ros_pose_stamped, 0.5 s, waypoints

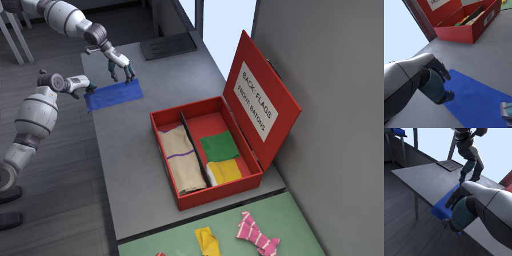R 716 -4 60, -3 25 -97, 95 32 6, 37, tips 21 29 153, 30 87 154, 6 88 154. L 919 15 75, -8 -13 -99, -85 53 0, 38, tips 21 -29 153, 30 -87 155, 5 -88 154. Base. Camera 854 -1294 1254, 20 59 -78, 95 -32 0
right_pose: {position: {x: 0.7162, y: -0.0042, z: 0.0602}, orientation: {x: -0.575, y: -0.808, z: -0.096, w: 0.085}}
right_gripper: {position: 0.0374}
right_thumb: {thumb_x: 0.0208, thumb_y: 0.0294, thumb_z: 0.1531}
right_index: {index_x: 0.0299, index_y: 0.0866, index_z: 0.1544}
right_middle: {middle_x: 0.0057, middle_y: 0.0877, middle_z: 0.1542}
left_pose: {position: {x: 0.9191, y: 0.0154, z: 0.0746}, orientation: {x: 0.484, y: -0.871, z: 0.039, w: 0.068}}
left_gripper: {position: 0.0378}
left_thumb: {thumb_x: 0.0210, thumb_y: -0.0292, thumb_z: 0.1531}
left_index: {index_x: 0.0297, index_y: -0.0871, index_z: 0.1545}
left_middle: {middle_x: 0.0055, middle_y: -0.0877, middle_z: 0.1544}
base: {forward: 0.0000, left: 0.0000, turn_left: 0.000}

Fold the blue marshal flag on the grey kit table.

right_pose: {position: {x: 0.6984, y: -0.0460, z: 0.0656}, orientation: {x: -0.550, y: -0.790, z: -0.256, w: -0.087}}
right_gripper: {position: 0.0380}
right_thumb: {thumb_x: 0.0210, thumb_y: 0.0289, thumb_z: 0.1531}
right_index: {index_x: 0.0298, index_y: 0.0866, index_z: 0.1544}
right_middle: {middle_x: 0.0057, middle_y: 0.0868, middle_z: 0.1542}
left_pose: {position: {x: 0.8226, y: 0.0383, z: 0.0972}, orientation: {x: 0.501, y: -0.843, z: 0.186, w: -0.065}}
left_gripper: {position: 0.0385}
left_thumb: {thumb_x: 0.0212, thumb_y: -0.0285, thumb_z: 0.1532}
left_index: {index_x: 0.0297, index_y: -0.0873, index_z: 0.1545}
left_middle: {middle_x: 0.0055, middle_y: -0.0880, middle_z: 0.1550}
base: {forward: 0.0001, left: -0.0002, turn_left: 0.000}
